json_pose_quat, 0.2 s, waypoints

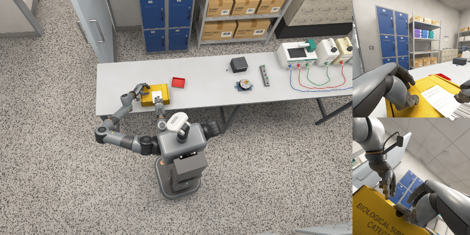R 479 47 1014, 85 -17 -50, 49 -8 87, 22, tips 17 27 124, 25 66 125, 6 66 124, -13 40 66. L 588 95 1010, -2 -69 -72, -88 35 -32, 25, tips 17 -26 124, 25 -68 124, 6 -68 124, -13 -40 67. Base. Camera -316 195 2639, 35 -14 -93, -30 -95 3
{"right": {"position": [0.479, 0.047, 1.014], "rotation": [0.392, 0.665, 0.554, 0.313], "gripper": 0.022, "thumb": [0.017, 0.027, 0.124], "index": [0.025, 0.066, 0.125], "middle": [0.006, 0.066, 0.124], "ring": [-0.013, 0.040, 0.066]}, "left": {"position": [0.588, 0.095, 1.010], "rotation": [0.199, 0.473, -0.798, 0.316], "gripper": 0.025, "thumb": [0.017, -0.026, 0.124], "index": [0.025, -0.068, 0.124], "middle": [0.006, -0.068, 0.124], "ring": [-0.013, -0.040, 0.067]}, "base": [0.000, 0.000, 0.000]}

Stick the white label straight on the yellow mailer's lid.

{"right": {"position": [0.478, 0.047, 1.012], "rotation": [0.391, 0.666, 0.554, 0.312], "middle": [0.006, 0.067, 0.124], "ring": [-0.013, 0.040, 0.067]}, "left": {"position": [0.588, 0.096, 1.002], "rotation": [0.199, 0.474, -0.798, 0.315], "gripper": 0.038, "thumb": [0.010, -0.014, 0.125], "index": [0.025, -0.068, 0.125], "middle": [0.006, -0.068, 0.125]}}
